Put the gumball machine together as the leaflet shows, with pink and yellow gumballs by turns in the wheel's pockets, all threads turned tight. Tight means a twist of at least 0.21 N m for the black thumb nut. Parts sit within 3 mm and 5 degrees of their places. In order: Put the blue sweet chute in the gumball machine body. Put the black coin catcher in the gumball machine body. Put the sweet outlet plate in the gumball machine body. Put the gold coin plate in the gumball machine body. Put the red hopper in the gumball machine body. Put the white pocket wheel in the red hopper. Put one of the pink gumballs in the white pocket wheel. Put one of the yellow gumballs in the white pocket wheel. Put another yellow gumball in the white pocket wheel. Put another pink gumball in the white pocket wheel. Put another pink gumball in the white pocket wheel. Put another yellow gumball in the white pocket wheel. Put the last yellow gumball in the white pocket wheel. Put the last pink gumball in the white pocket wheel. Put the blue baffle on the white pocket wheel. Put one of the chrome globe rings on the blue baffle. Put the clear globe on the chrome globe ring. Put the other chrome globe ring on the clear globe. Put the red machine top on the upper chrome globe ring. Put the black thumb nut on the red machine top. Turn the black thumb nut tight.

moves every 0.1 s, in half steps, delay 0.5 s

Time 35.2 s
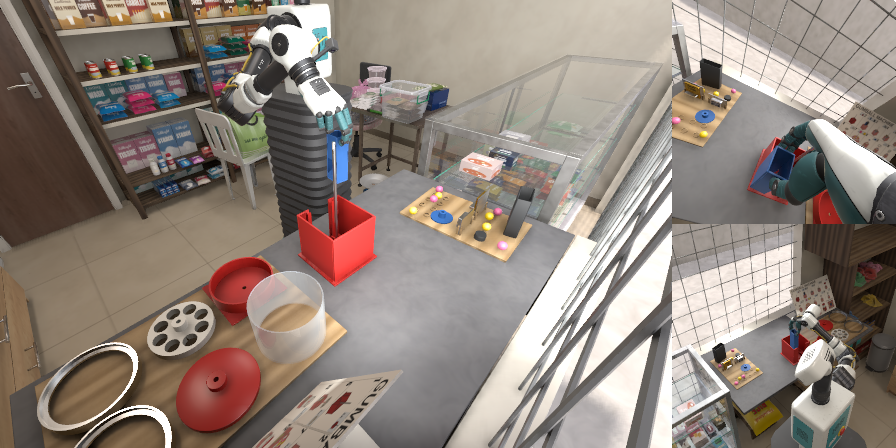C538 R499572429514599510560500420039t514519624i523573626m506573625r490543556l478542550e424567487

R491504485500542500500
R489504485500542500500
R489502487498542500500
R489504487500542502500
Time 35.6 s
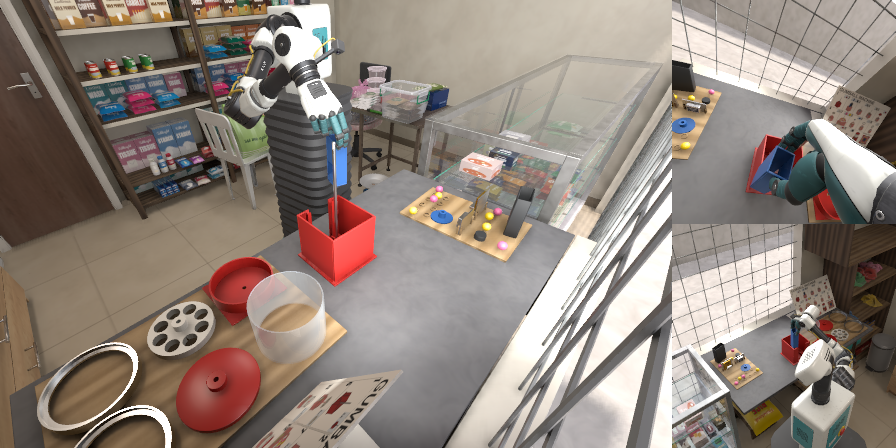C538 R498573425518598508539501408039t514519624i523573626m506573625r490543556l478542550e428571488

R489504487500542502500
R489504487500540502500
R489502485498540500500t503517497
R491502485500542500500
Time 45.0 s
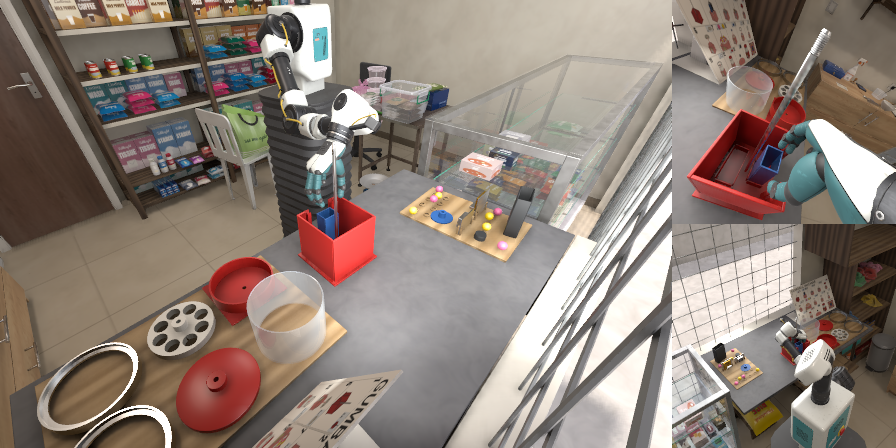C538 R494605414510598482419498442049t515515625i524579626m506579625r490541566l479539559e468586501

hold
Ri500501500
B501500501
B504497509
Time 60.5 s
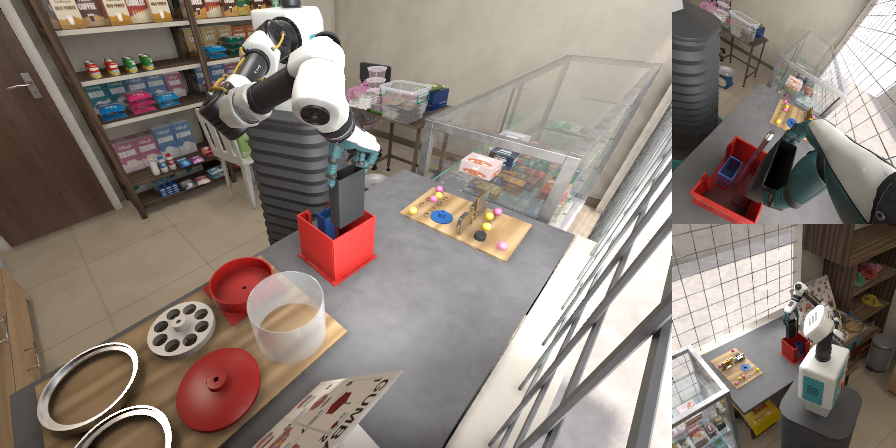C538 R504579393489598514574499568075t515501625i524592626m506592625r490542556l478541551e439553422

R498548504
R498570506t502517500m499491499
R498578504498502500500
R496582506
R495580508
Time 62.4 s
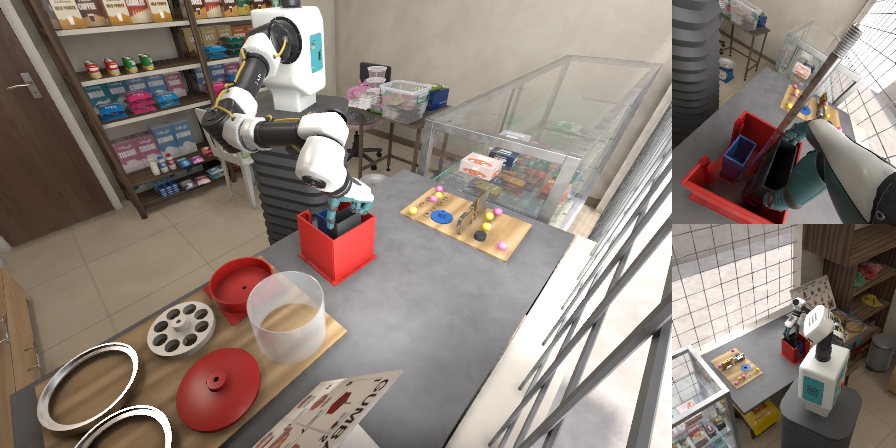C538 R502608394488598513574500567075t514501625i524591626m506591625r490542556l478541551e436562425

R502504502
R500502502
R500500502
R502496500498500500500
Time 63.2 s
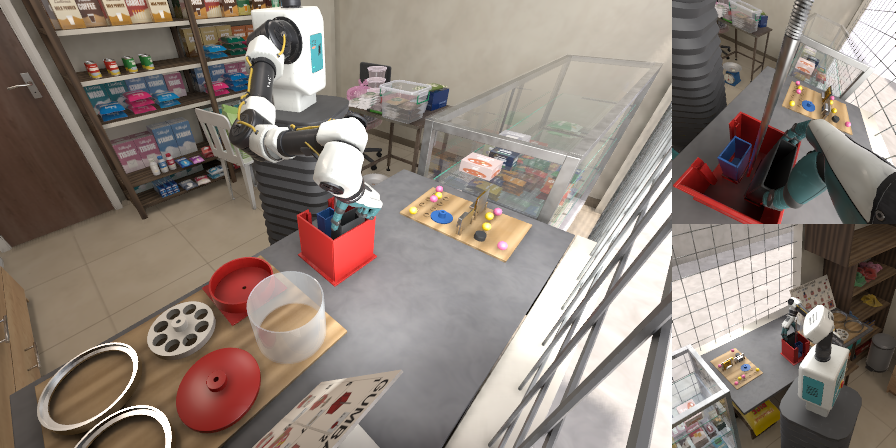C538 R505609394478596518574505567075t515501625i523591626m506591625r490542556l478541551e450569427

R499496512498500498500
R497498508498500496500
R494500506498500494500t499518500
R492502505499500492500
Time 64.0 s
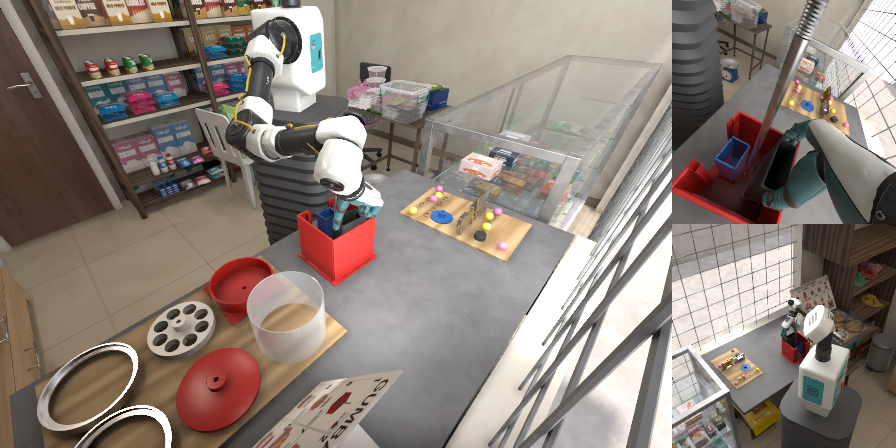C538 R506609394480597515574505567075t516501625i523591626m506591625r490542556l478541551e447569427

R492506505
R492506505500500496500
R496508504
R498508502
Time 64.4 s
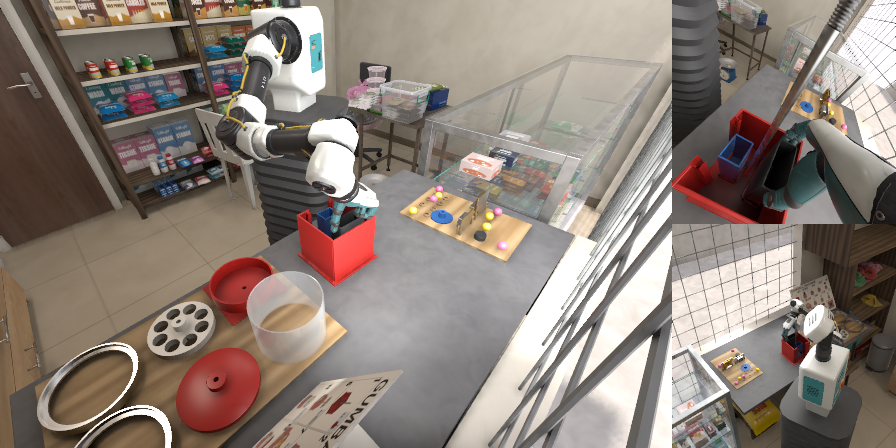C538 R504611394485598514574502567075t515501625i523591626m506591625r490542556l478541551e442567427

R500508502
R500506502
R500502504
hold
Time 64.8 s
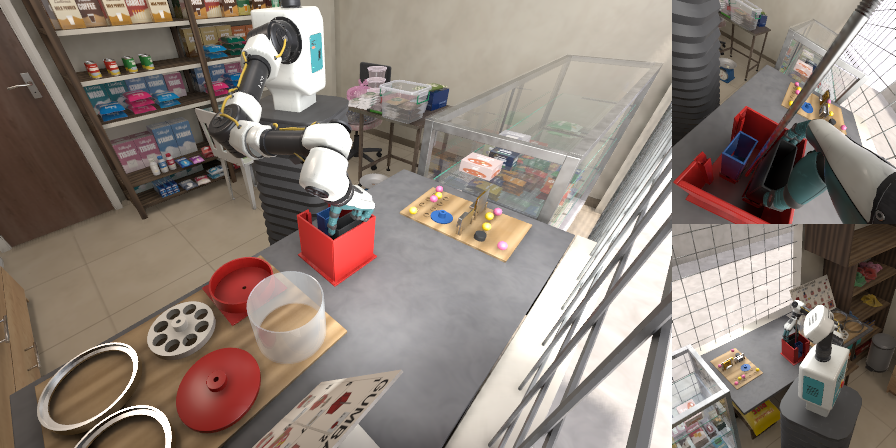C538 R503613395488598514574500567075t514501625i523591626m506591625r490542556l478541551e439566427

hold
hold
Rt501511501i500495500m500495500
Rt500503500i500499500m500499500
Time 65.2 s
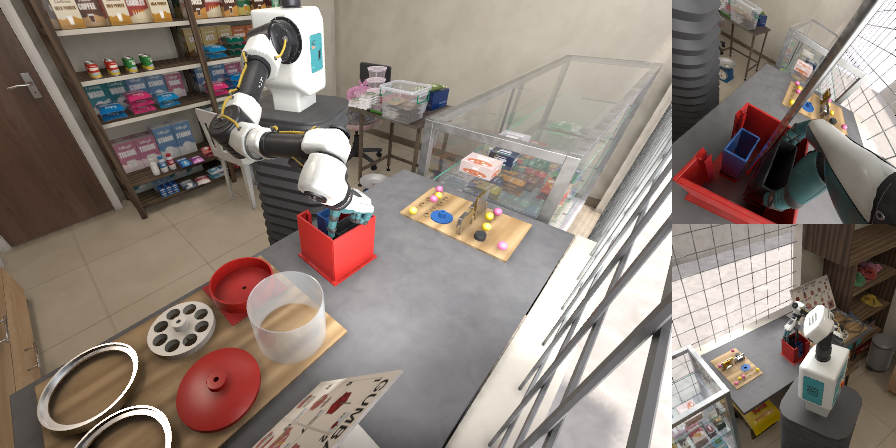C538 R503615395488598515574499567075t514501625i523591626m506591625r490542556l478541551e439567427

Rt500498500i500502500m500502500
Rt500497500i500503500m500503500
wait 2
Rt500501500m500503500
hold
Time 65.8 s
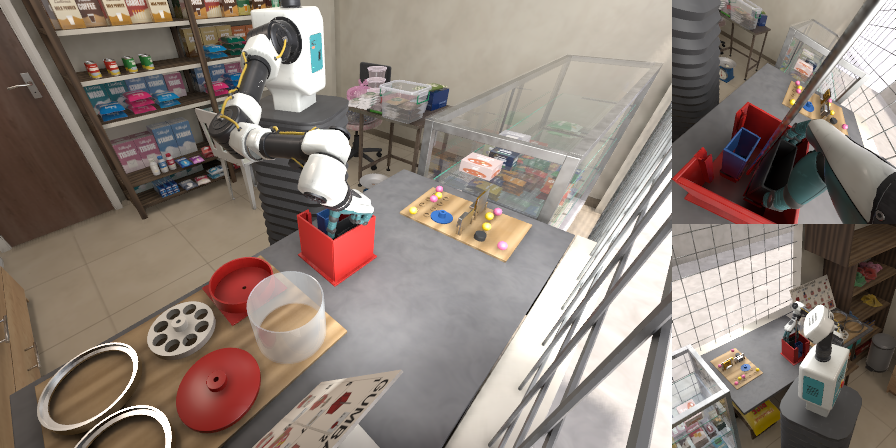C538 R503615395488598515574499567077t514500624i523592625m506591625r490542556l478541551e439567427

hold
R502472504m500503499
R502450504498502502500m500504499
R504446504498512506500
R506460504497522510500i500502500m500503500r500499502l500499502
R510470505497524510500t500499500m500501500r500499504
R512476505497522508500l501498505
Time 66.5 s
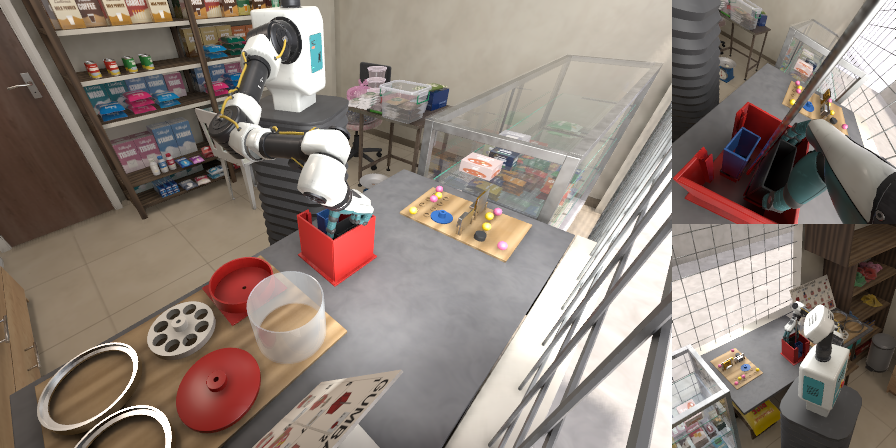C538 R503615395488598515574499567080t514498625i523594625m506593626r490542556l478541551e439567427

R510486505500514504500r500499506l501499503
Rt501500500
Rr500499505l500500502
R500496502r500500502
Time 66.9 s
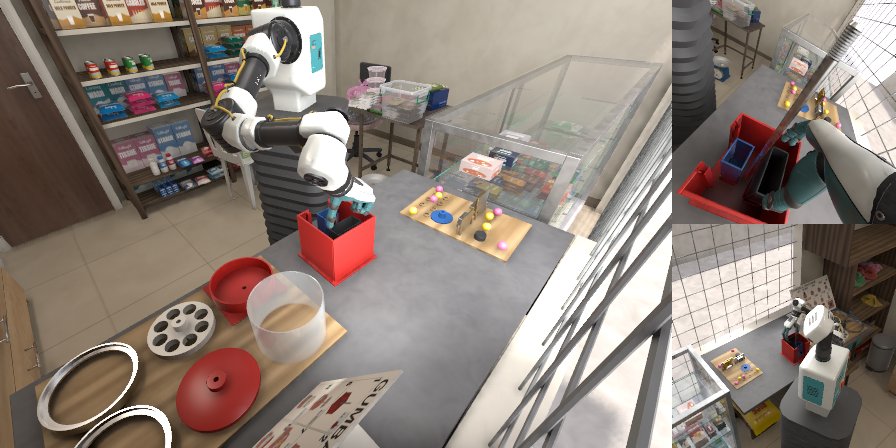C538 R504606395485598514580504559083t514498625i523595625m506597625r490542557l478541552e435561425

Rr500500502l500500502
Rt500499500i500501500m500498500
Rt500497500i498503500m499488499
Rt500494499i495506499m499460483
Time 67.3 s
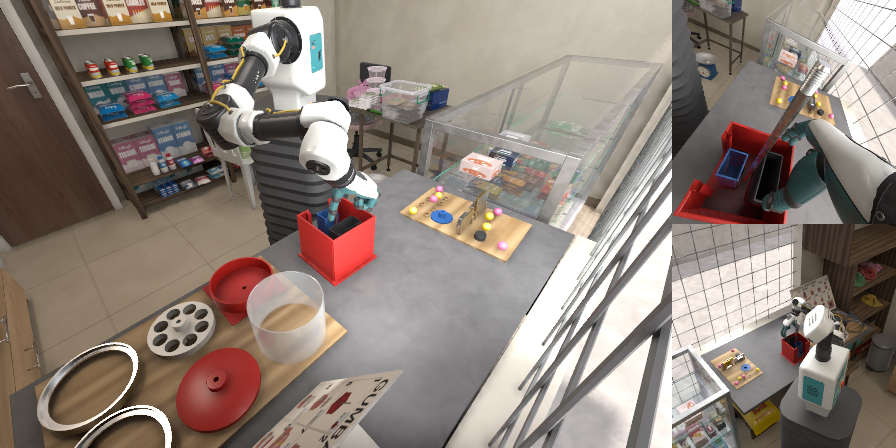C538 R505604395484597515585506553084t515497625i523596625m506597625r490540563l479540556e434560425

Rt500492499i493507499m500453464l501500501
Rt500493499i494506499m501464454
hold
Rl500500501
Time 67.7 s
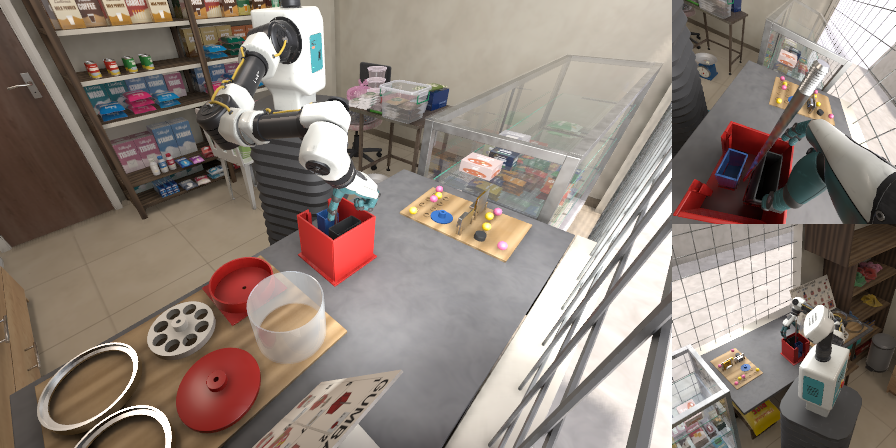C538 R505604395484598515585506553084t515497625i523597625m506596625r490540566l478539558e434560425

Rm500500496
Rm500500498
R504494504498502500500t500512502i500488502
R515484507498512502500t500517502i500483502
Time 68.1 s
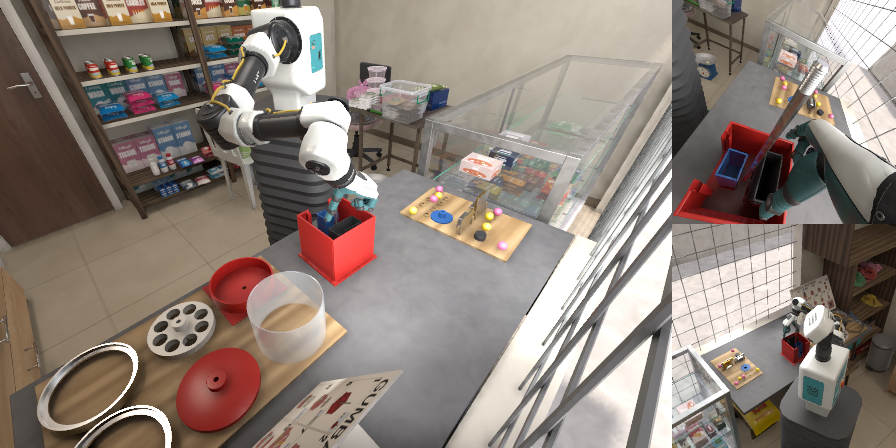C538 R505604395484598515585506553071t515489623i516605624m506545583r490540566l479539559e434560425

R529474510498524504500t500515501i500485501
R541466515496534506500t500511500i500489500
R549464518493538508500t500508500i500496500
R550468522492538505500t500506500i500496500
R550472522492540503500t500503500
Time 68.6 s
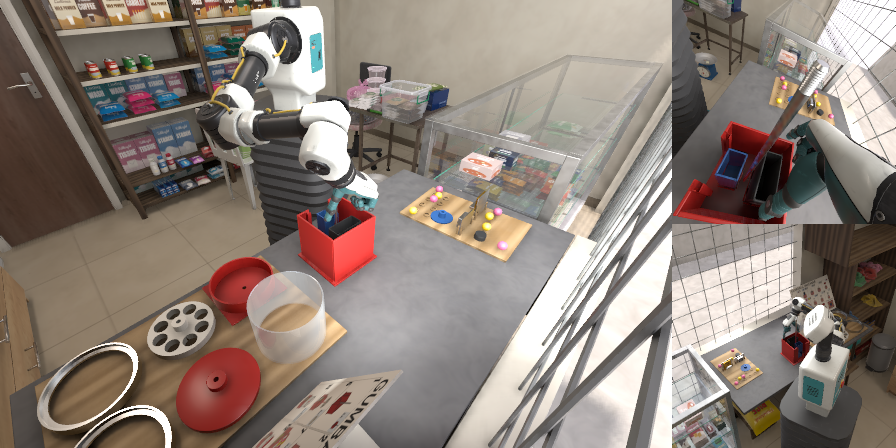C538 R505604395484598515585506552068t515490624i515602625m506544574r490540566l478539560e434560425

R548476522492540501500t500507499i500492499m500500498r500500498l500500498
R549482520494540502500t500502500i500497500m500501500r500500499l501500500
R549488520496540500500t500509499i500490499m500500498r500500498l501500498
R549494520496542498500t500497500i500503500m500500501r500500501l500500501
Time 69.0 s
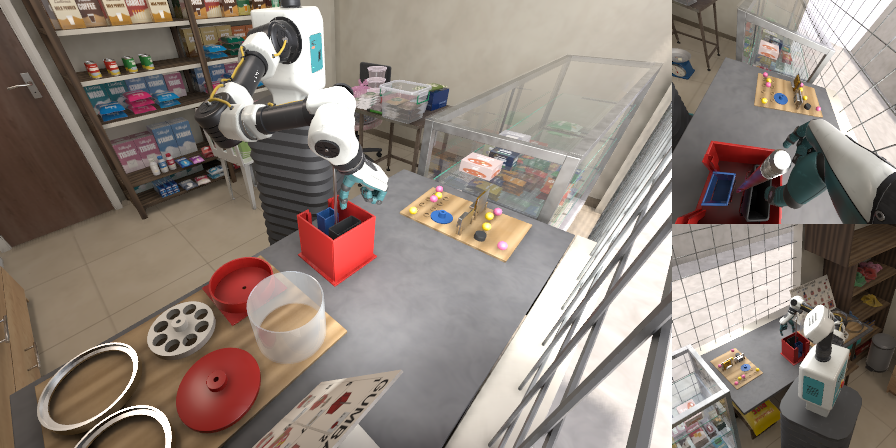C538 R512599397483597515593511534041t515508625i515585626m506543574r490540566l478539560e434559425

R547500518496542496500
R545504516498540494500
R543506513500540494500
R541508511500540494500
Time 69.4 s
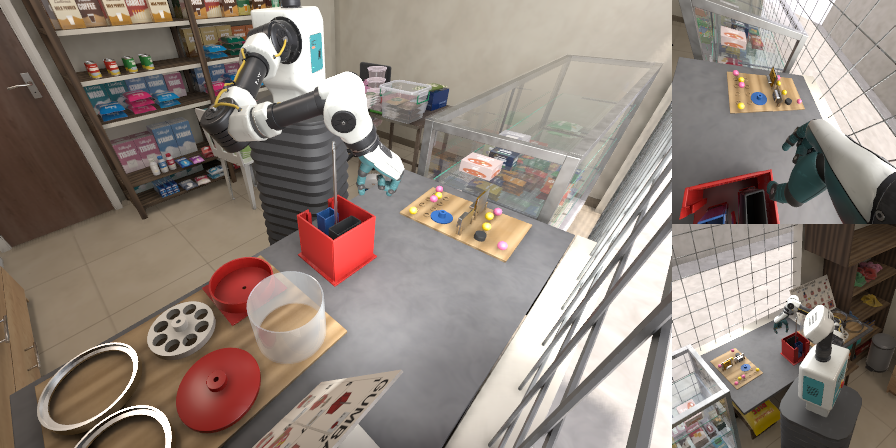C538 R522594401485598515599514508032t515514624i515579625m506544573r490540565l479539559e437563426

R541512511501540492500
R541514511501538492500
R539514511501538492500
R539516509503540492500
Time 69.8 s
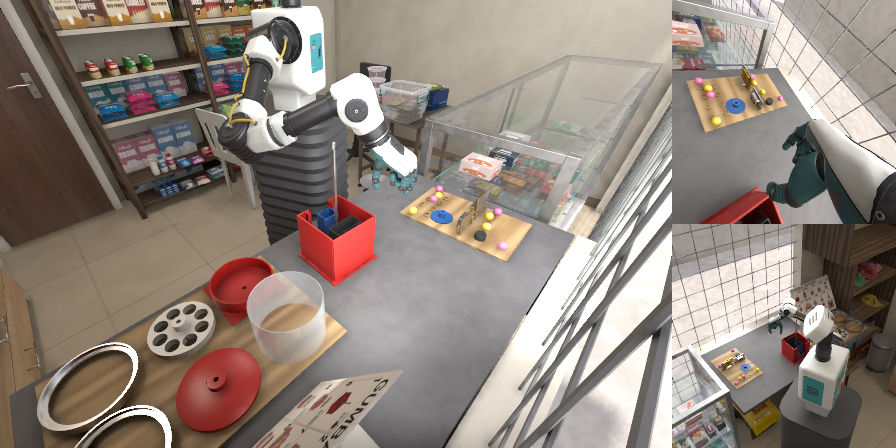C538 R532595404492598517597511479035t515512624i515581625m506544574r490540566l478539559e443573430

R539516509503540490500
R539518511503540490500
R537516513501540492500
R537516513501540492500
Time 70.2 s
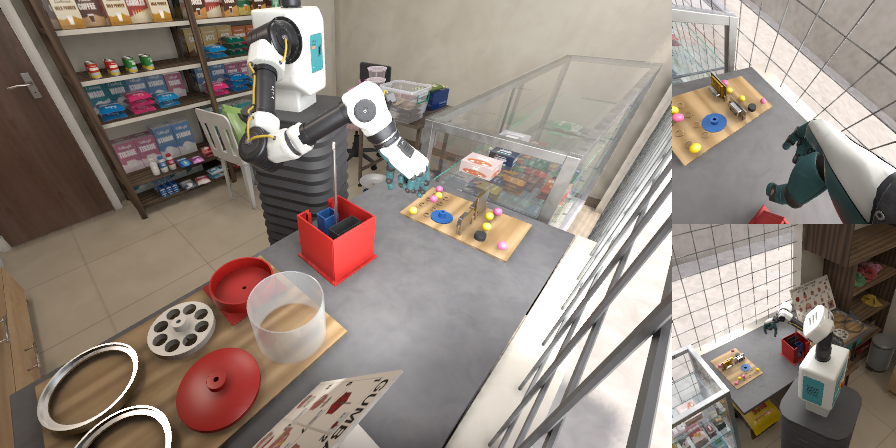C538 R540597406502598519588507454036t515512624i515582625m506544574r490540566l478539559e451584437

R537514513501540490500
R537516513503538490500
R535516513503538492500
R535514513501540492500
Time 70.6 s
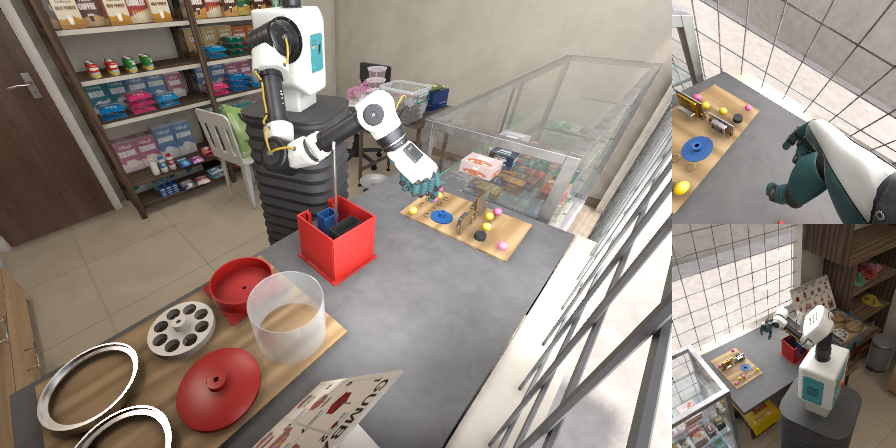C538 R549601407515597519570503429036t515512624i515582625m506544574r490540566l478539559e465595450

R537514515501540492500
R537514517501540492500
R537512517501540492500
R537512517501540492500
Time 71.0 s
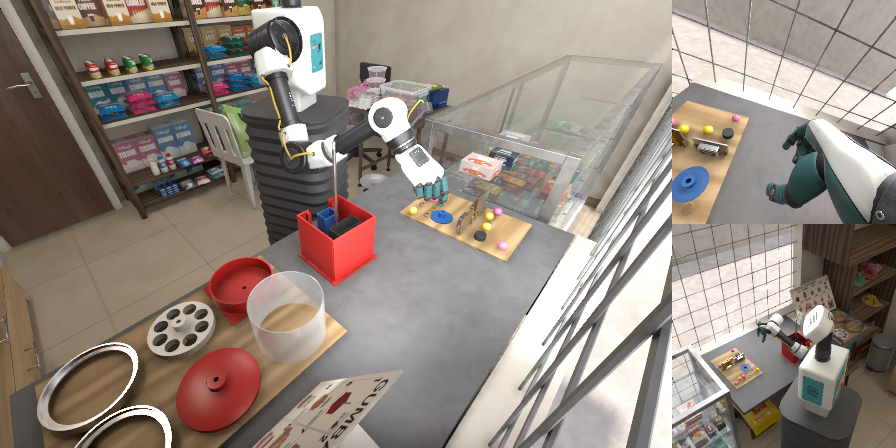C538 R557605409525596515549501413036t515512624i515582625m506544574r490540566l478539559e475600462

R537512517501540492500
R537512517501540492500
R537514519501540492500
R536514521499540492500
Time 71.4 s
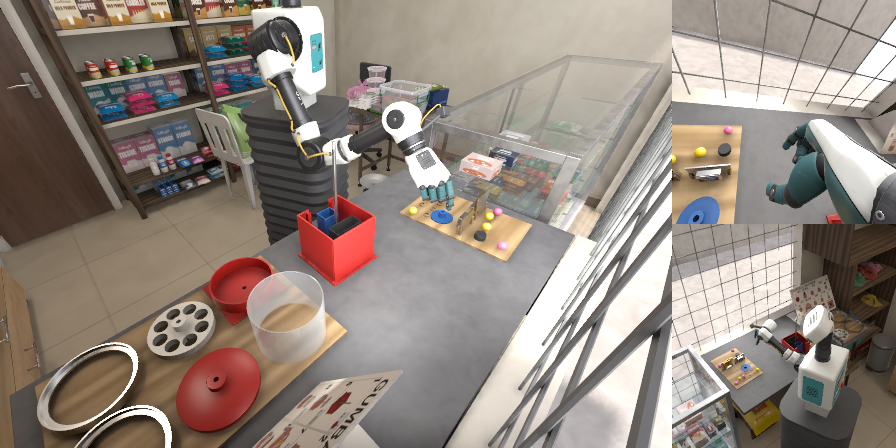C538 R564608411533594509527500404036t515512624i515582625m506544574r490540566l478539559e483601471

R536514523497540492500
R534514525497540492500
R532514527495540490500
R530516530493538487500
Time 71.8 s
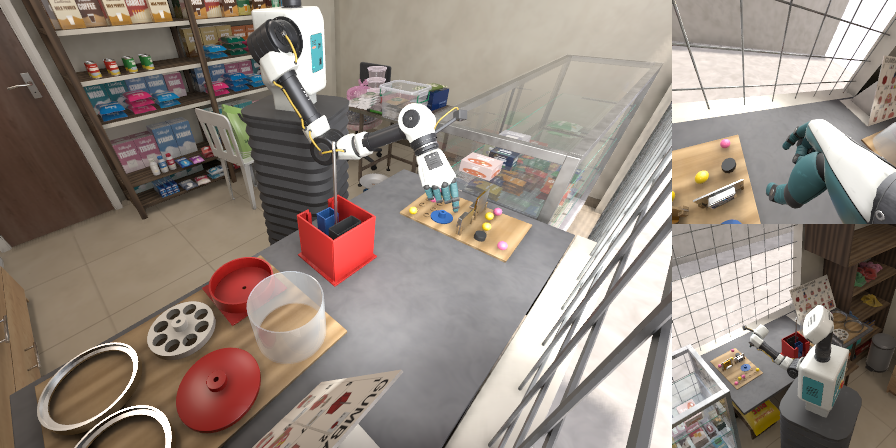C538 R572611413539592500500500400036t515512624i515582625m506544574r490540566l478539559e492600480

R527516534491538485500
R523518538491536485500
R523518540489536483500
R519518540489534483500
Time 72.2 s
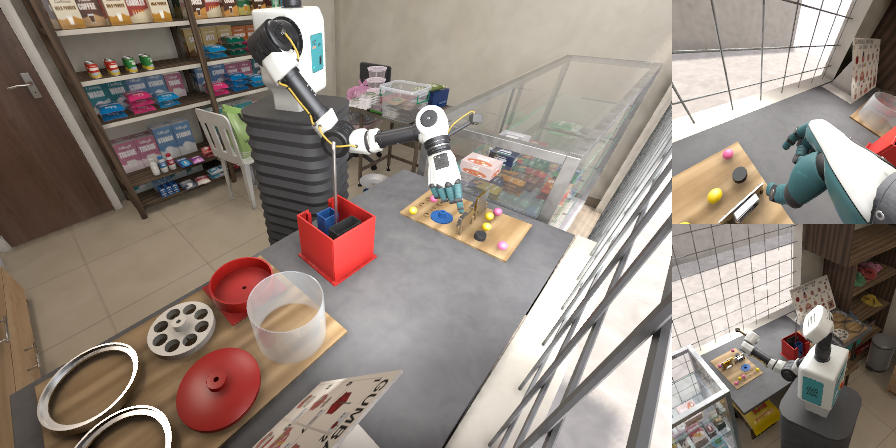C538 R579614417542590488472500404036t515512624i515582625m506544574r490540566l478539559e501596488

R515516537489528485500
R510512531491522487500
R505506518495512492500
hold
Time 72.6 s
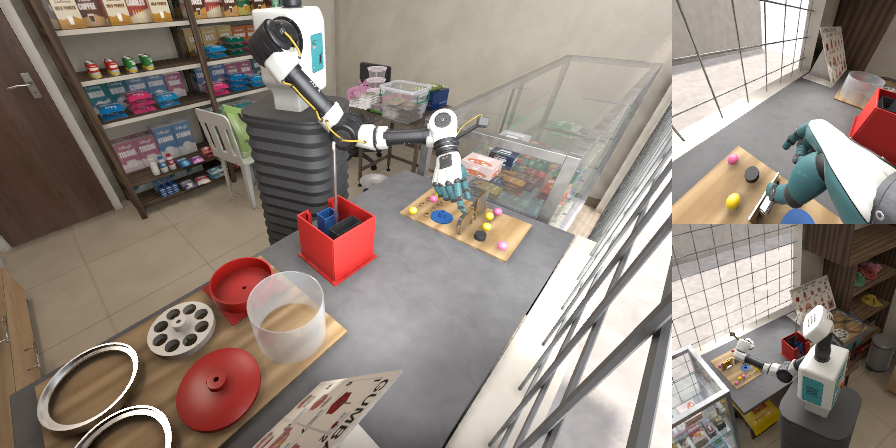C538 R585618422545585472449499414036t515512624i515582625m506544574r490540566l478539559e506593494

hold
R498496502500500500500
hold
R500500502
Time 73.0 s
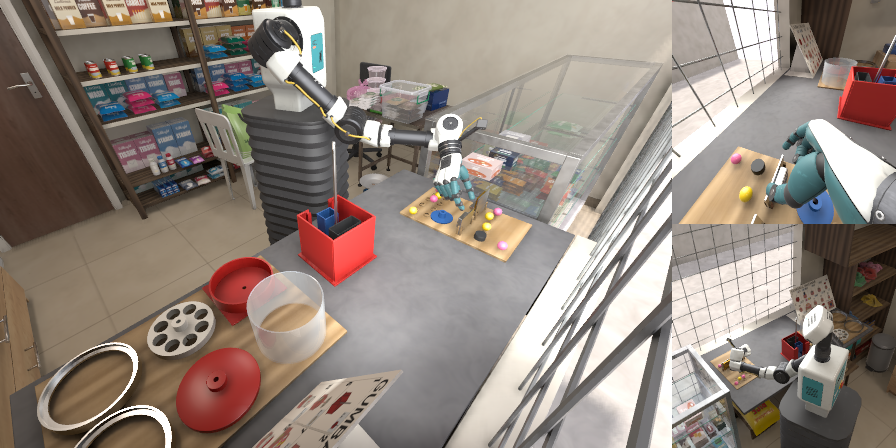C538 R588622429546578457433499426036t515512624i515582625m506544574r490540566l478539559e510590498

R500518504
R498536504
R498542504500502500500
R498536502
R500532502
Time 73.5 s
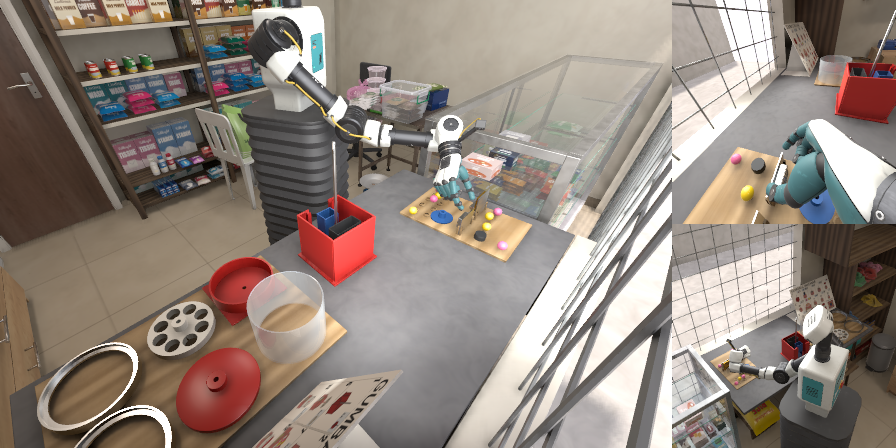C538 R589622429546577455431500428036t515512624i515582625m506544574r490540566l478539559e510589498

R498530502
R498516502
hold
hold
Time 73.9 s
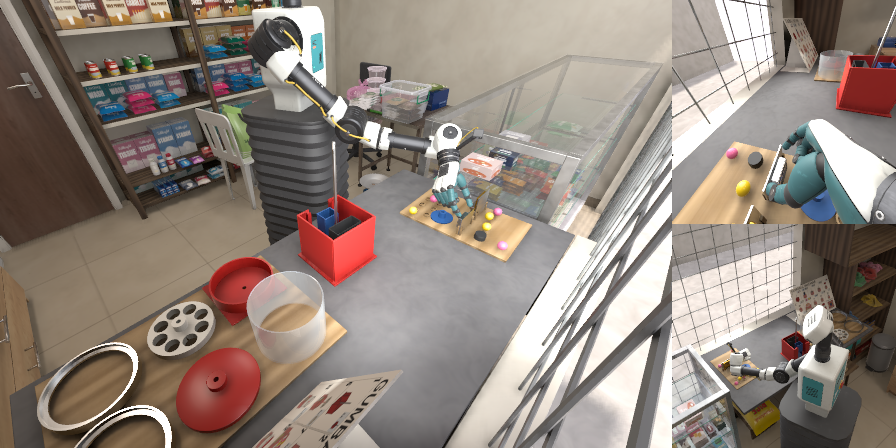C538 R589629429546577455430500428036t515512624i515582625m506544574r490540566l478539559e510590498

Rt500506500i500495500
hold
Ri500495500
Rt500504500i500495500
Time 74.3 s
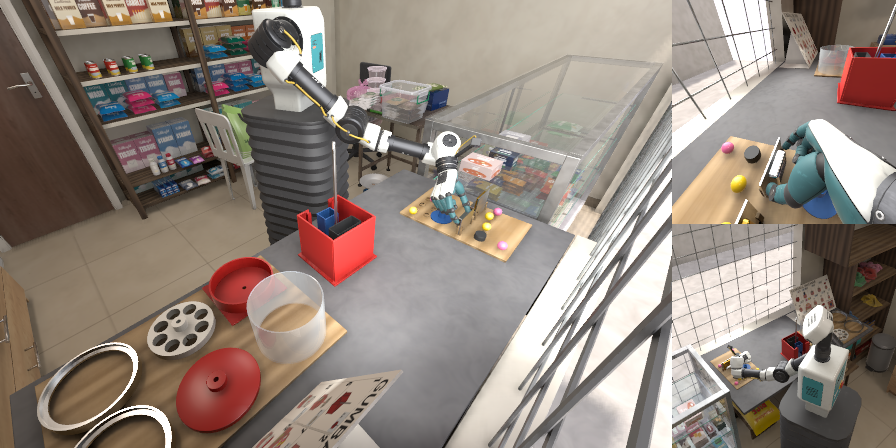C538 R588634429546577455430500428036t515512624i515582625m506544574r490540566l478539559e510589496

R500496502
Rt500499500i499500500
Rt500504499i500496499r500500499
Rt500509499i501491499m500500497r500500497l501500498
Rt501513498i502487498
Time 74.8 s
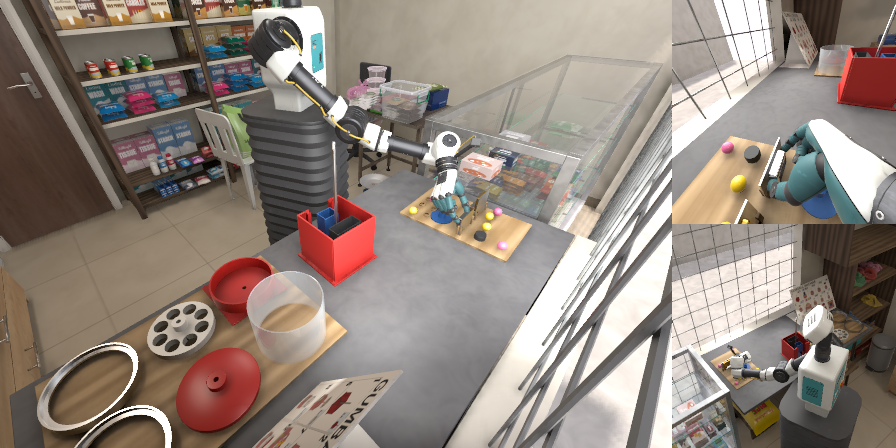C538 R588634429546577455430500428029t515516624i515577625m506544574r490540566l478539559e510589496

Rm500500497r500500497l501501497
Rt501513498i501487498m500500497r500500497
Rm500500497l501500498
Rm500500497r500500497l500500498
Rm500500497l500500498
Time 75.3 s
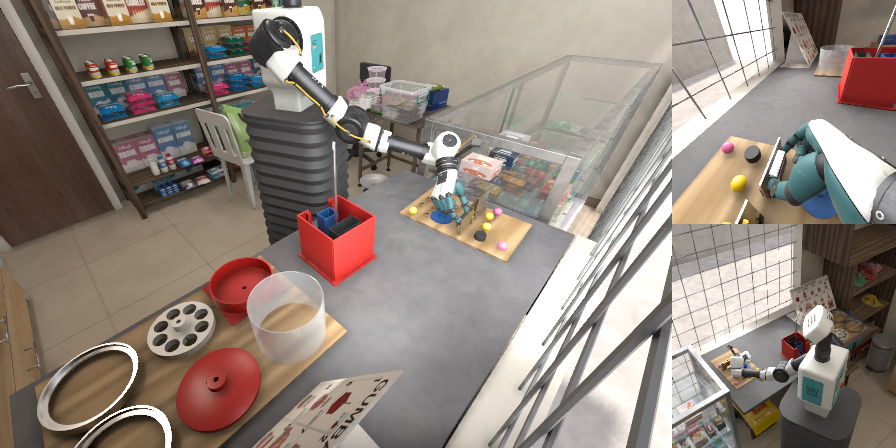C538 R588634429546577455430500428027t515518624i515575625m506544573r490540565l478539559e510589496

R500482504
R500460504m500500497r500501497l500501498
R500440504
R498432502
R491426491m500501498r500501499l500501498
